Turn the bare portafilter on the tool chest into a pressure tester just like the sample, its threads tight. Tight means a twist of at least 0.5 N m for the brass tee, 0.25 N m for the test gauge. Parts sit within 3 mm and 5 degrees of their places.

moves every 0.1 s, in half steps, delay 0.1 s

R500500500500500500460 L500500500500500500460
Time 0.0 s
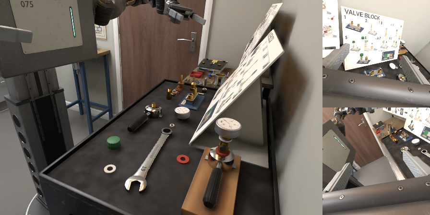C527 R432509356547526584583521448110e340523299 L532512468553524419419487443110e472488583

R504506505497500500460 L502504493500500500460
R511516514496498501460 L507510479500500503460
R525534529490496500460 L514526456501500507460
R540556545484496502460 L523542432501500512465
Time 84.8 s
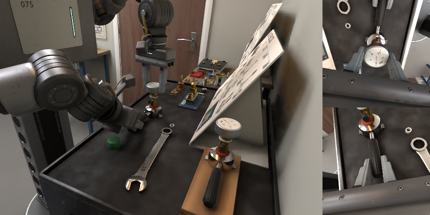C527 R486578383536567565587500451022e406539313 L498558404500600500431500572049e503455458

L499498498500624500500e497498500
L499498498499626498500e501502502
L497498500499624498500
L498498501500618500514
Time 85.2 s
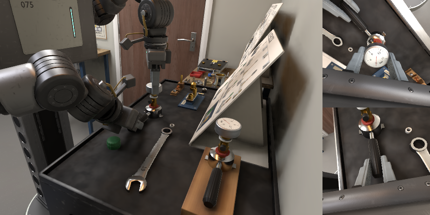C527 R486578383536567565587500451022e406539313 L498558404500600500508500600049e503455458

L498498501500578500511
hold
L500498500500506500500
L501498502500492500500
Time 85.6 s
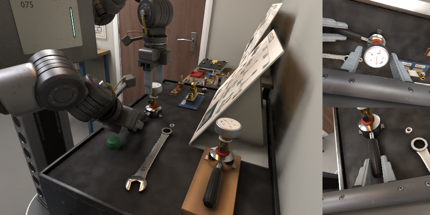C527 R486578383536567565587501451022e406539313 L498558404500600500541500591060e502454457

L501500502500454500500
L500500500500410500500
L500500500500382500500
L500500500500374500500
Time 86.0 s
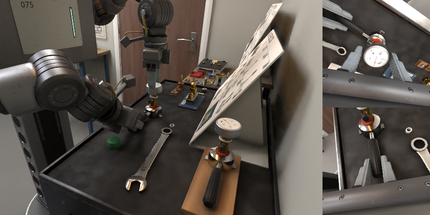C527 R486578383536567565587501451022e406539313 L498558404500600500493500600060e504456458

L500500500500374500500
L500500500500376500500e514516505
L500498500500376500500
L498498501500376500500
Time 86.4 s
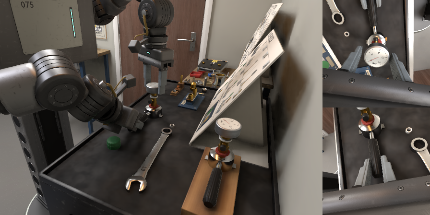C527 R486578383536567565587501451022e406539313 L498558404500600500421500561060e507460459

L498500501500376500500
L500500500499376498500e512518503
L500500500500374500500
L500500500500376500500
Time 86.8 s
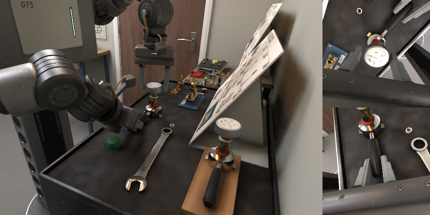C527 R486578383536567565587501451022e406539313 L498558404500600500402500482060e510464460

L500500500500376500500e511518501
L500500500500376500500
L498500501500374500500
L498500501500374500500
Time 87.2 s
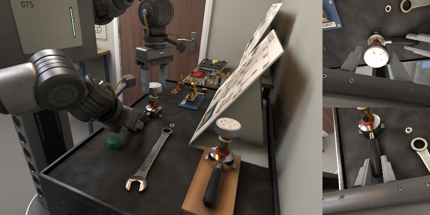C527 R486578383536567565587501451022e406539313 L498558404500600500448500414060e513468460

L500500500500376500500e500500500
L500500500500376500500e496490501
L498498501500376500500
L498500501500376500500e501502502
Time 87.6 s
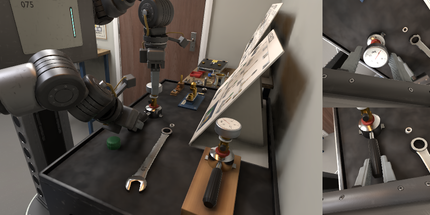C527 R486578383536567565587501451022e406539313 L498558404500600500529500404060e513468460

L500500500500376500500e498496501
L500500500500376500500
L500498500500376500500e503502500
L500500500498376501500e498496501
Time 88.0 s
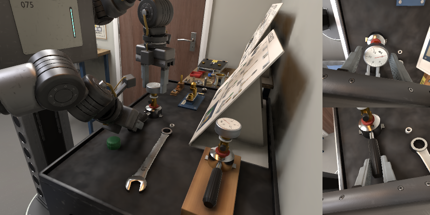C527 R486578383536567565587501451022e406539313 L498558404500600500591500459060e513469460

L500500500498376501500
L498500501500374500500
L500498500500376500500e507516499
L500500500501384502482e499496498
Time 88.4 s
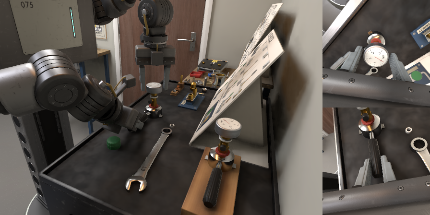C527 R486578383536567565587501451022e406539313 L498558404500600500591500540060e514470460

L500500500498422501500
L498500501500466500500e496488501
hold
hold
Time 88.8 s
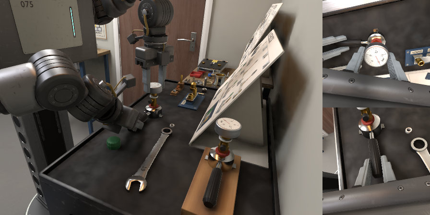C527 R486578383536567565587500451022e406539313 L498558404500600500572500569048e513469460

hold
L498500501500500500493
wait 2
L500502500500548500500
L500502500500594500500
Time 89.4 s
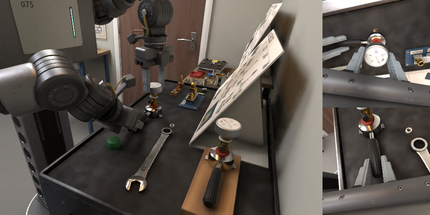C527 R486578383536567565587500451022e406539313 L498558404500600500578500563048e513468460

L498502501500622500500e489482499
L498502501500626500500
L501502502502626499500
L501502502502624499500e486480495
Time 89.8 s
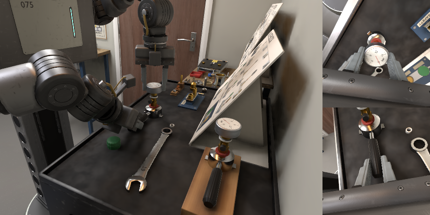C527 R486578383536567565587500451022e406539313 L498558404500600500599500484048e511465460

L501502502502624499500
L501502502502624499500
L501502502502626499500e485478494
L501502502502626499500
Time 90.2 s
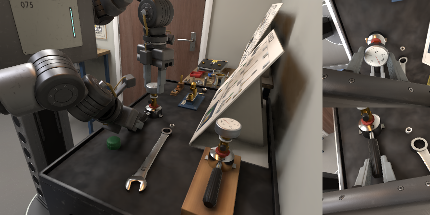C527 R486578383536567565587501451022e406539313 L498558404499600500554500416048e508461459

L501502502500624497500
L503502500500626497500e482480494
L503502500500626500500
L503502500500624500500e478478492
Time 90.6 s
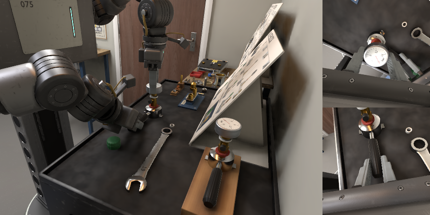C527 R486578383536567565587501450022e406539313 L498558404499600500473500404048e505457459

L502502499499624498500
L502502499499624498500e495494496
L502502499500624497500
L502502499499626498500e502504499
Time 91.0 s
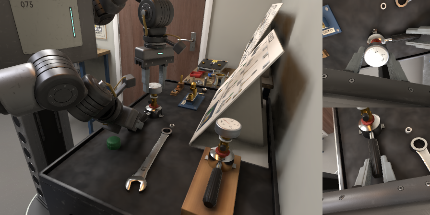C527 R486578383537567565587501450022e406539313 L498558404500600500410500456048e503455458

L500502500499626498500e500502500
L500502500499626498500
L500502500500624500500e504506499
L499502498500624500500
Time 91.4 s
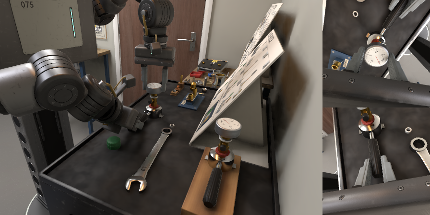C527 R486578383537567564587500450022e406539313 L498558404500600500407500538048e503455458

L499502498500624500500e504506499
L499502498499626498500
L497502500500626500500e499500498
L497502500500626500500e504504502
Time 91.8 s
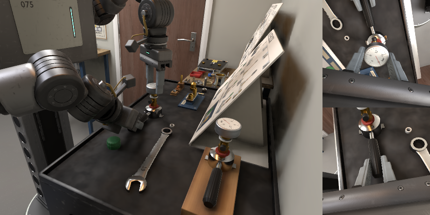C527 R486578383537567565587500451022e406539313 L498558404500600500467500594048e503455458

L498502501500624500500
L500502500500618500514
L498502501500578500512
L498502501500534500500
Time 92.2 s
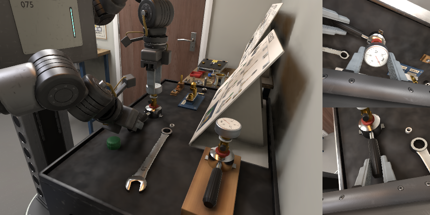C527 R486578383536567565587500451022e406539313 L498558404500600500539500592054e502454457

hold
L502500499500492500500
L500498500500450500500
L500498500500406500500
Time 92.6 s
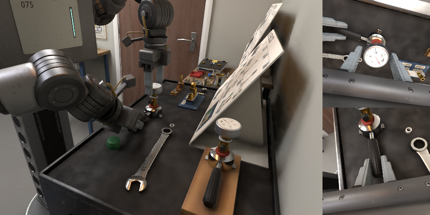C527 R486578383536567565587501451022e406539313 L498559404500600500531500595060e503455457

L500500500500378500500
L500500500500372500500
L498500501500372500500e514516505
L498500501500370500500
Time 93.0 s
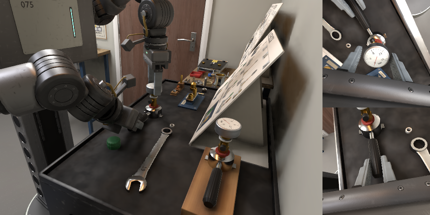C527 R486578383536567565587501451022e406539313 L498559404500600500450500587060e506459459

L500500500500370500500
L500500500500372500500
L500500500500372500500
L500500500500370500500e512516503
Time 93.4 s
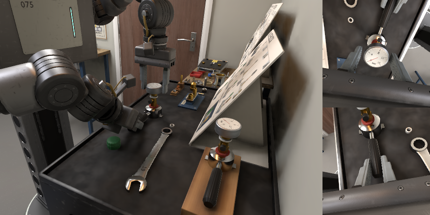C527 R486578383536567565587501451022e406539313 L498559404500600500402500518060e510463459

L500500500500370500500
L500500500500372500500
L498500501500372500500
L500498500500372500500e510516503
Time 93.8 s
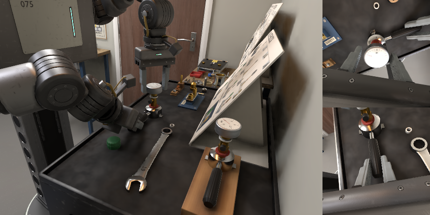C527 R486578383536567565587501451022e406539313 L498559404500600500423500436060e512467460

L498500501500370500500
L500500500500372500500e504510499
L498500501500372500500e499500498
L500500500500372500500
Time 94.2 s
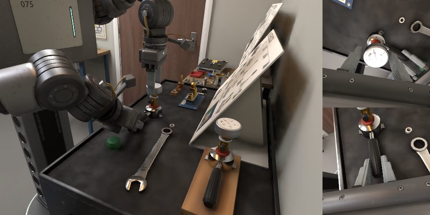C527 R486578383536567565587501451022e406539313 L498559404500600500499500400060e513469460

L498500501500370500500e502506499
L500500500500372500500e497496500
L500498500500370500500
L498498501500372500500e503504500
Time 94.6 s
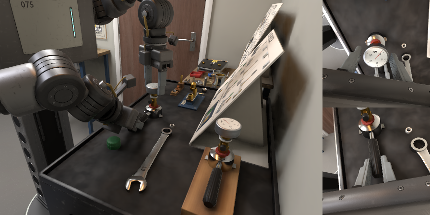C527 R486578383536567565587501451022e406539313 L498558404500600500576500435060e513469460

L498500501498372501500e498496501
L500500500498380501481
L500500500500418500500
L500500500501464502500
